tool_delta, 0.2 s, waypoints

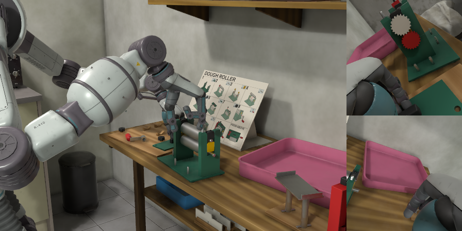R 36 377 1189, 0 100 1, 98 0 20, 35, tips 21 20 153, 22 96 155, 9 54 92. L 1 594 1707, 9 99 -9, -66 13 74, 11, tips 22 -42 153, 30 -73 154, 6 -73 155. Camera 1433, 0 28 96, 100 1 0

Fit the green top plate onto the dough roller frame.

R500500500500500500499t500500500i500500500m500500499 L501494473500500497489t502479493i499513495m500508497
